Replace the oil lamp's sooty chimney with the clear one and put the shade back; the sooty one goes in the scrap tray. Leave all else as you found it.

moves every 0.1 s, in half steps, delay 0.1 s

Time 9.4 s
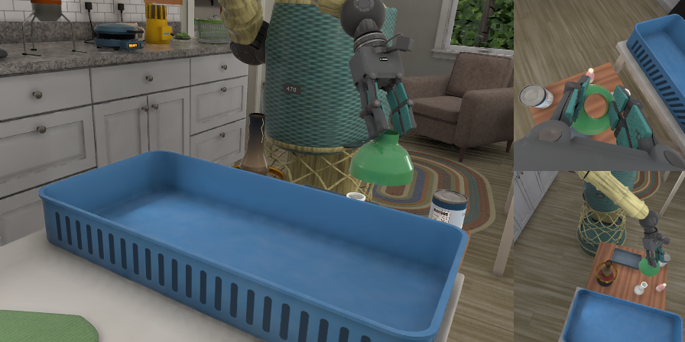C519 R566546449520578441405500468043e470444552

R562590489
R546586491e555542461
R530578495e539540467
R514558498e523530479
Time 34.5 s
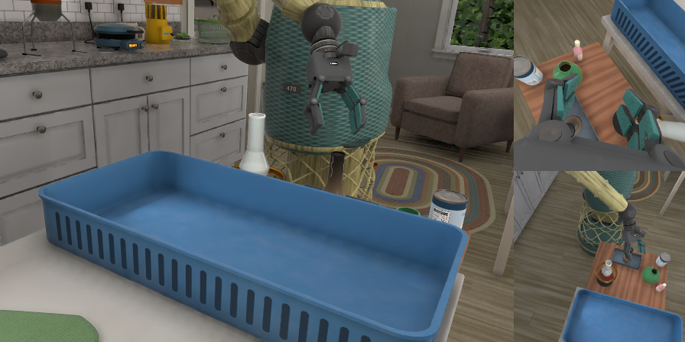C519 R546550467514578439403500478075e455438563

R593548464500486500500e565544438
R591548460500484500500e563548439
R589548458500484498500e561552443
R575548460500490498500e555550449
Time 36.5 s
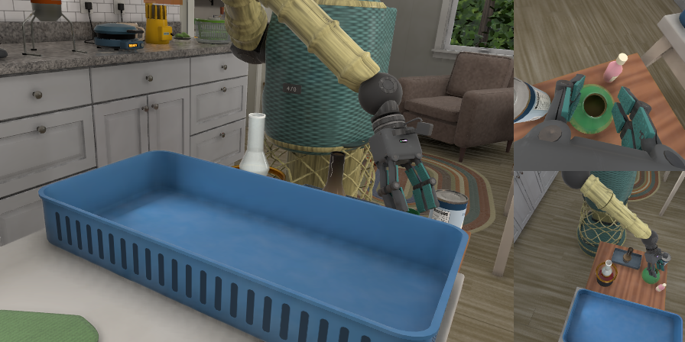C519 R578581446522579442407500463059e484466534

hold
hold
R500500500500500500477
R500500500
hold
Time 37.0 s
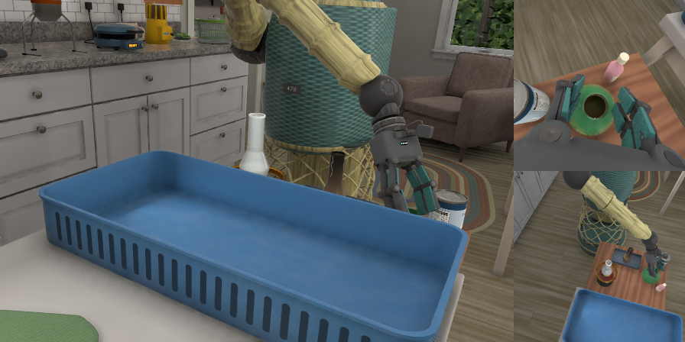C519 R579582446522579442407500463058e484467533

hold
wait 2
R500498500500500500490
hold
hold
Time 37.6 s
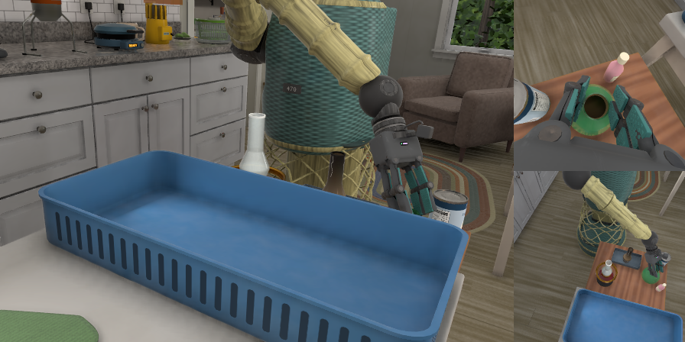C519 R579582446522579442407500463043e484467533

hold
hold
R500488502
R500474502
R498450502500502500500e492472516
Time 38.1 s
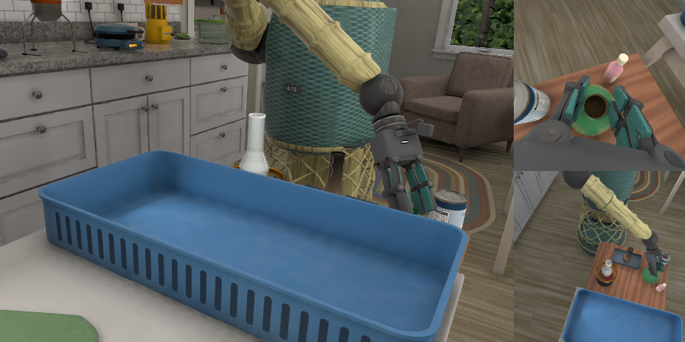C519 R579580446522579442407500463043e484466534

R494428500e483462524
R484408500e475450531
R474400499500502500500e465448537
R460400499500506500500e457450539
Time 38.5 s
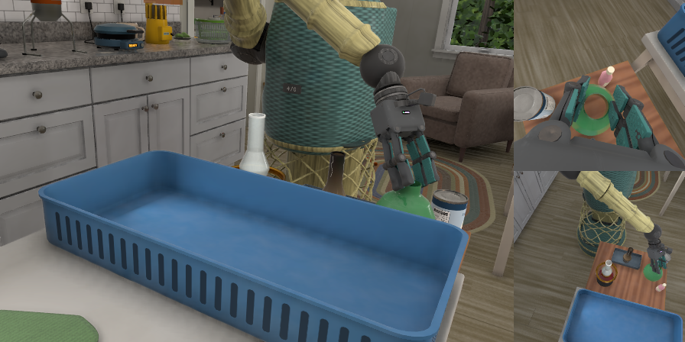C519 R576564446522579442406500465043e481458539

R444408499500508500500e451454541
R430418498500510500500e445458543
R418426500500512500500e441464545
R412436502500512500500e437470545
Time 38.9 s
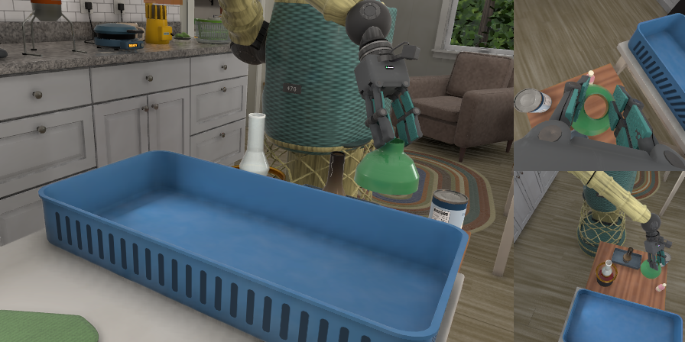C519 R563545446518578441404500471043e471448548

R410440504500510500500e437472545
R408440506500512500500e437472549
R410440510500512500500e441474551
R412440516500512500500e441474555
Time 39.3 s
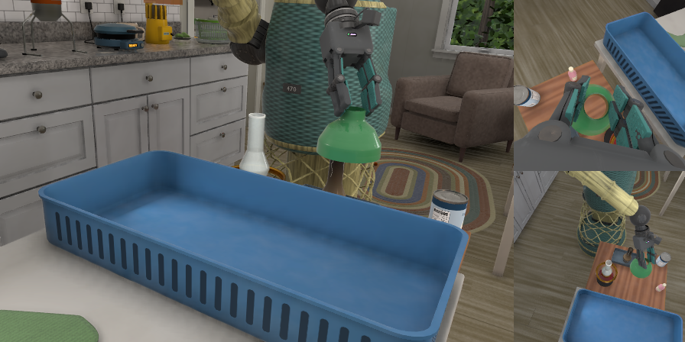C519 R544532448513578439402500479043e458442558

R410438520500512502500e443474557
R411438524500510502500
R413442526500512500500
R411450530500514500500e448480565
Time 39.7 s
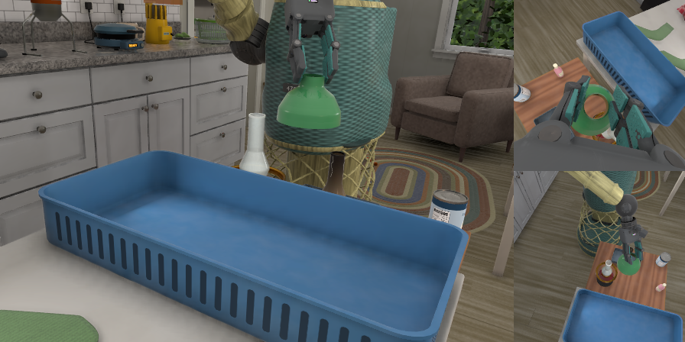C519 R525519453508578438401500487043e445436571

R409462534502514500500e449486561
R419508530502512500500e457496543
R435554524500508502500e469506521
R462578513500506502500e486512498
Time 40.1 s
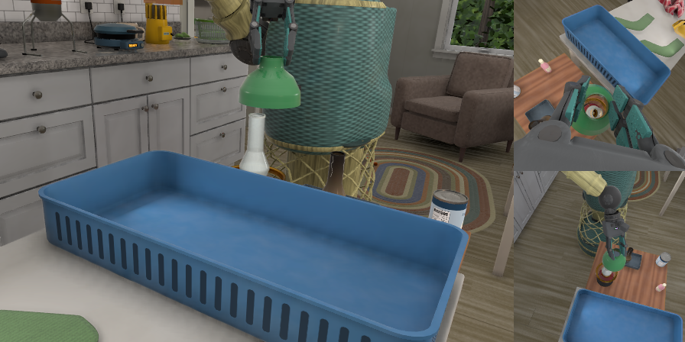C519 R507516460503578438400501496043e434433583

R484576506e496514484
R496558502
R500536502
R500512502
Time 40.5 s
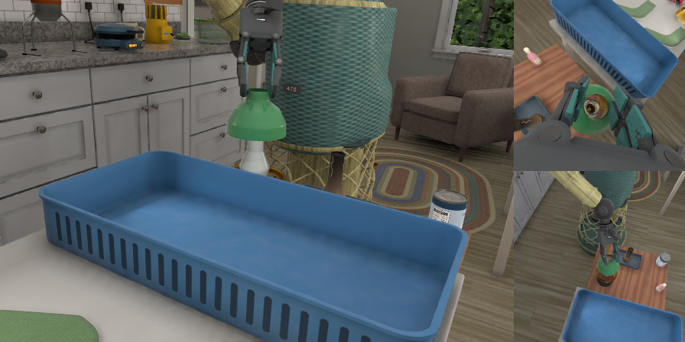C519 R503531461501578438400500498043e433436582

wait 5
R502498500
hold
hold
hold
